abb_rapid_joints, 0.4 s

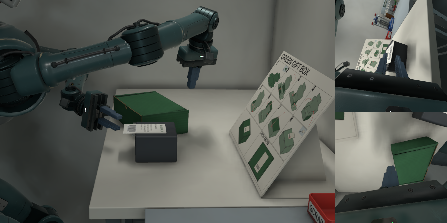R joints 107 24 -100 60 -61 86 -57, 582 -118 160, -1 30 -95, -100 -3 0, 0. L joints 75 20 -107 127 -24 -42 12, 326 -156 82, 37 -92 -12, -16 7 -98, 22. Torso joints 249. Base. Camera -55 -1264 487, 42 86 -30, 90 -43 2
T_ROB_R: MoveAbsJ [106.8,23.9,-99.6,59.7,-61.0,85.9,-56.5], vmax, fine, tool0;
T_ROB_R: g_MoveTo 0.0;
T_ROB_L: MoveAbsJ [75.3,20.3,-107.3,126.8,-24.0,-42.1,12.4], vmax, fine, tool0;
T_ROB_L: g_MoveTo 21.7;
Set_torso [248.8];
Set_base [0.0,0.0,0.0];

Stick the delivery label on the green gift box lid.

T_ROB_L: MoveAbsJ [74.7,17.1,-105.8,120.3,-23.5,-38.6,13.2], vmax, fine, tool0;
T_ROB_L: g_MoveTo 0.0;
Set_base [-0.1,0.1,0.0];
